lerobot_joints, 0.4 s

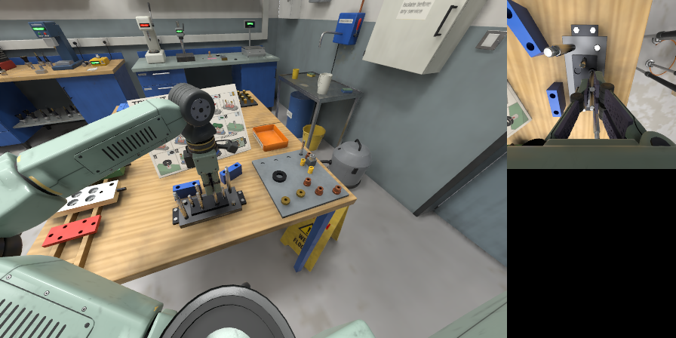R joints -62 107 68 123 64 98 24, 590 -24 115, 0 -1 -100, -100 -1 0, 7. Torso joints 619. Base. Camera 234 -28 494, 69 -24 -68, -33 -94 0
{"j1.pos": -62.2, "j2.pos": 106.6, "j3.pos": 68.1, "j4.pos": 122.6, "j5.pos": 64.0, "j6.pos": 98.1, "j7.pos": 24.0, "grip.pos": 6, "t1.pos": 618.6, "forward.pos": 0.0, "left.pos": 0.0, "turn_left.pos": 0.0}

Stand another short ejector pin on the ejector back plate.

{"j1.pos": -62.0, "j2.pos": 106.5, "j3.pos": 68.9, "j4.pos": 123.4, "j5.pos": 64.9, "j6.pos": 97.6, "j7.pos": 23.5, "grip.pos": 6, "t1.pos": 618.6, "forward.pos": 0.0, "left.pos": 0.0, "turn_left.pos": 0.0}
